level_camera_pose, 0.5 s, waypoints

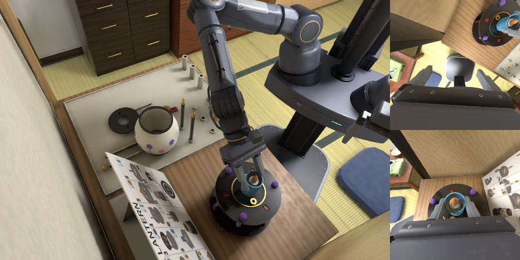R 202 674 321, 39 69 -60, -84 0 -54, 46. L 445 522 334, 0 100 0, -83 0 55, 110. Base. Camera 861, 5 81 58, 100 -7 0
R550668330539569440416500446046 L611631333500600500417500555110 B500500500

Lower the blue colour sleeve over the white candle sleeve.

R551671330539569440416500446036
